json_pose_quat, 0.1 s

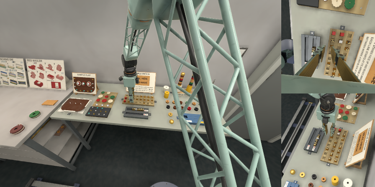R 669 361 76, -2 0 -100, 100 0 -2, 27. Camera 64 219 660, 76 8 -65, 11 -99 0
{"arm": {"position": [0.669, 0.361, 0.076], "rotation": [0.005, -0.706, -0.708, 0.006], "gripper": 0.027}}

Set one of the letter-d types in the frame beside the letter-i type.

{"arm": {"position": [0.719, 0.367, 0.075], "rotation": [0.000, -0.706, -0.708, 0.001]}}
